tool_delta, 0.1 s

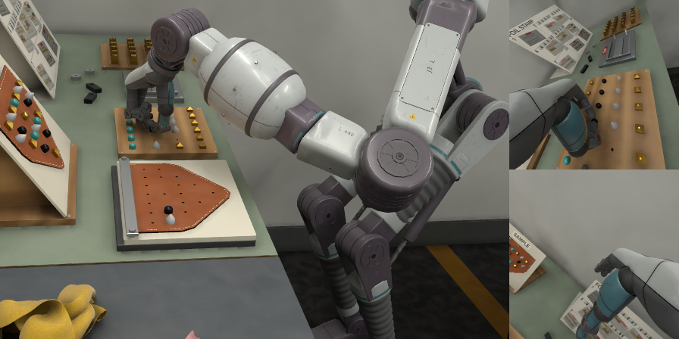R -387 157 1515, 0 100 0, -91 0 -41, 119, tips 21 -14 152, 30 130 154, 6 130 155. L -167 562 1365, 3 100 -3, 73 -5 -69, 0, tips 24 -42 133, 27 -70 135, 9 -54 89. Camera 1357, 3 42 91, 100 -8 0

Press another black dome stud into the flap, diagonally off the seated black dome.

R500500500 L496510480t501495498i501505498m500500496
